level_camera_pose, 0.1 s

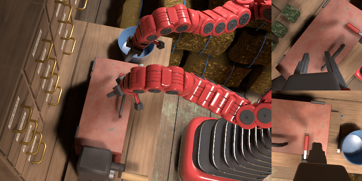R 84 1378 803, -27 96 2, 16 3 99, 0. L 34 1349 631, -32 92 22, 80 14 58, 34. Camera 1666, 8 90 43, 100 -9 0
R521844451473596502516503599000 L508837408468592522580514558034

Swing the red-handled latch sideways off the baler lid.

R520853438466594503516502599000 L511841407460588527585524546034
